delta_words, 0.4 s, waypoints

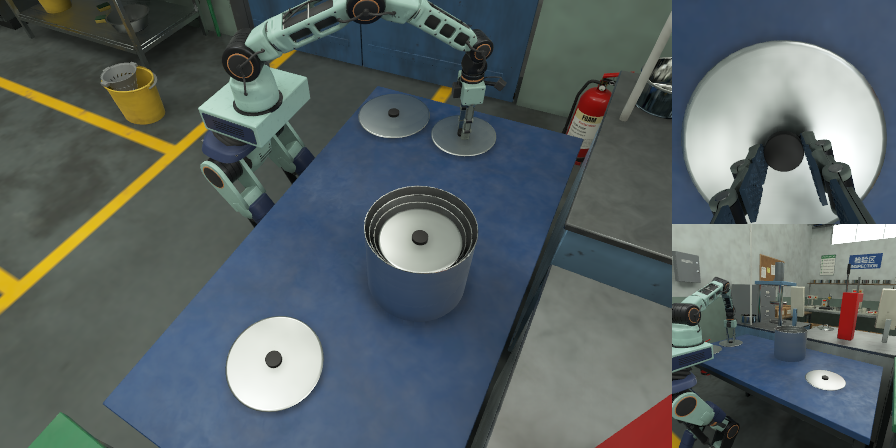R 325 939 1139, 0 100 0, 1 0 -100, 37. Base. Camera 971, -7 77 64, 100 9 0

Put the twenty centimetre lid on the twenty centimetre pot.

R left 1 up 28 near 2 close 9
